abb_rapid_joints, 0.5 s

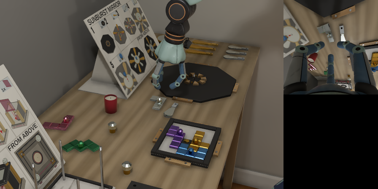R joints 18 20 116 5 26 -134, 435 -148 94, 16 -6 -98, -36 93 -12, 40, tips 0 -28 147, 24 14 147, -24 14 146. Torso joints 249. Base. Camera 484 994 671, 2 -88 -48, -100 -2 1
MoveAbsJ [17.9,20.3,115.6,5.4,25.6,-133.6], vmax, fine, tool0;
g_MoveTo 39.8;
Set_thumb [0.0,-27.6,146.7];
Set_index [24.4,14.3,146.9];
Set_middle [-24.1,14.1,146.4];
Set_torso [248.6];
Set_base [0.0,0.0,0.0];

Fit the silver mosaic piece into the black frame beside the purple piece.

MoveAbsJ [19.5,30.1,104.5,4.4,36.6,-139.8], vmax, fine, tool0;
g_MoveTo 39.9;
Set_thumb [0.0,-27.7,146.7];
Set_middle [-24.1,13.9,146.4];
